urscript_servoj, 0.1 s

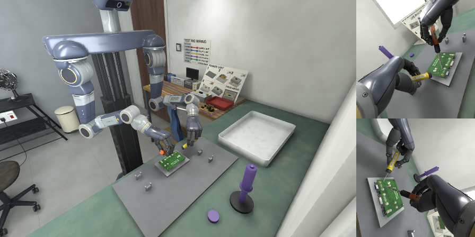R joints -41 -2 15 114 -3 -57 -17, 451 -36 120, 39 -7 -92, 73 63 26, 12, tips 16 33 124, 21 60 125, 5 59 125, -13 55 121, -28 66 109. L joints -7 0 15 105 44 -70 -47, 455 113 89, 17 -28 -94, -75 58 -31, 11, tips 15 -34 125, 24 -60 125, 7 -59 125, -10 -43 56, -22 -42 51. Torso joints 654. Base. Camera 897 -364 631, -63 58 -52, 68 73 -2
servoj([-0.7217, -0.0394, 0.2548, 1.9917, -0.0550, -0.9982, -0.2991]) # right
rq_move(224) # right
set_thumb([0.016, 0.033, 0.124]) # right
set_index([0.021, 0.060, 0.125]) # right
set_middle([0.005, 0.059, 0.125]) # right
set_ring([-0.013, 0.055, 0.121]) # right
set_little([-0.028, 0.066, 0.109]) # right
servoj([-0.1242, -0.0034, 0.2688, 1.8264, 0.7695, -1.2191, -0.8266]) # left
rq_move(226) # left
set_thumb([0.015, -0.034, 0.125]) # left
set_index([0.024, -0.060, 0.125]) # left
set_middle([0.007, -0.059, 0.125]) # left
set_ring([-0.010, -0.043, 0.056]) # left
set_little([-0.022, -0.042, 0.051]) # left
set_torso([0.654])
set_base([0.000, 0.000, 0.0000])

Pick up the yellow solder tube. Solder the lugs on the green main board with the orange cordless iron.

servoj([-0.7350, -0.0205, 0.2386, 1.9786, -0.0869, -1.0053, -0.2694]) # right
rq_move(254) # right
set_thumb([0.017, 0.053, 0.117]) # right
set_index([0.020, 0.046, 0.119]) # right
set_middle([0.005, 0.055, 0.124]) # right
set_ring([-0.012, 0.052, 0.120]) # right
set_little([-0.027, 0.065, 0.109]) # right
servoj([-0.1048, 0.0013, 0.2872, 1.8217, 0.7860, -1.2459, -0.8535]) # left
rq_move(255) # left
set_thumb([0.019, -0.056, 0.116]) # left
set_index([0.022, -0.047, 0.120]) # left
set_middle([0.006, -0.052, 0.122]) # left
set_little([-0.021, -0.042, 0.051]) # left
